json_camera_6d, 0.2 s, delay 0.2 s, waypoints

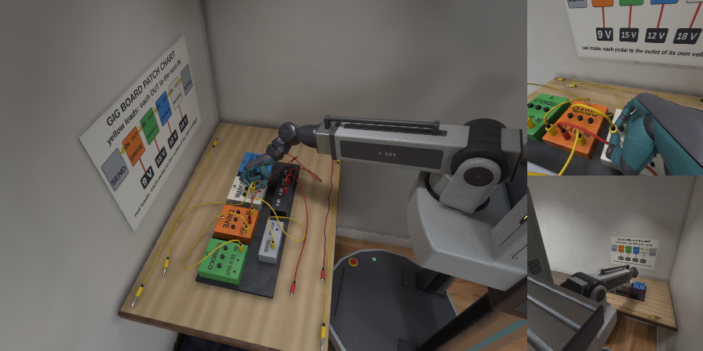R -35 50 1041, -7 98 18, -95 -12 27, 0, tips 15 37 105, 19 58 103, 7 32 70, -8 29 63, -17 31 56. Base. Camera 902, -1 -69 -72
{"arm": {"position": [-0.035, 0.050, 1.041], "rotation": [-0.288, 0.153, -0.945, -0.955, -0.120, 0.272], "gripper": 0.000, "thumb": [0.015, 0.037, 0.105], "index": [0.019, 0.058, 0.103], "middle": [0.007, 0.032, 0.070], "ring": [-0.008, 0.029, 0.063], "little": [-0.017, 0.031, 0.056]}, "base": [0.000, 0.000, 0.000]}

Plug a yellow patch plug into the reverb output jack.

{"arm": {"position": [-0.021, 0.053, 1.041], "rotation": [-0.352, 0.130, -0.927, -0.936, -0.034, 0.351], "gripper": 0.000, "thumb": [0.017, 0.050, 0.096], "index": [0.022, 0.047, 0.097], "middle": [0.007, 0.032, 0.070], "ring": [-0.008, 0.028, 0.063], "little": [-0.017, 0.031, 0.057]}, "base": [0.000, 0.000, 0.000]}
